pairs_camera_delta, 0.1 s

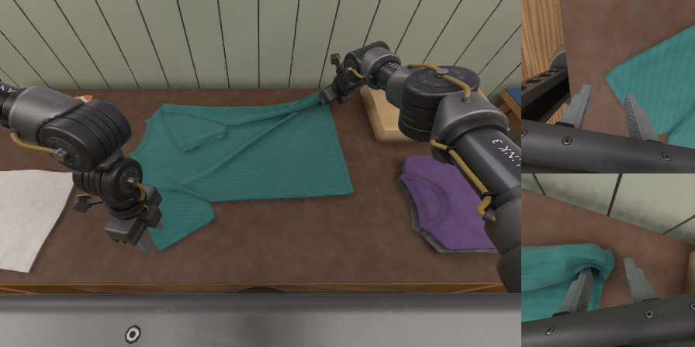R 250 -273 869, -1 -2 100, 86 -51 -1, 44. L -247 140 548, -2 65 76, 20 -74 64, 45. Base. Head 0 57. Camera 615, 0 -54 -84

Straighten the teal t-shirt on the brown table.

R: position x=+0 y=-2 z=-9 rotation rx=-0.5 ry=+0.1 rz=+2.9 | L: position x=+0 y=+0 z=+0 | base forward=+0 left=+0 turn_left=+0.0
